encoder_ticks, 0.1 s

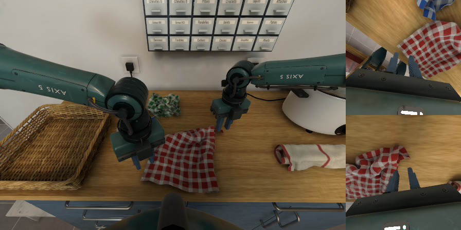R joints 108 37 -119 97 -78 71 -141, 485 -183 967, 1 0 -100, 26 -97 0, 25. L joints 110 30 -109 126 -80 73 -61, 325 78 999, 0 0 -100, 46 -89 0, 27. Torso joints 425. Base. Head 0 42. Camera 113 0 1359, 74 0 -67, 0 -100 0
3273,2471,696,3149,1160,2850,446,25,3299,2388,813,3479,1134,2883,1357,27,425,0,0,2048,2049,2526

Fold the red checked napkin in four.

3293,2490,699,3201,1160,2861,486,25,3285,2390,810,3482,1117,2881,1286,27,425,0,0,2048,2049,2526
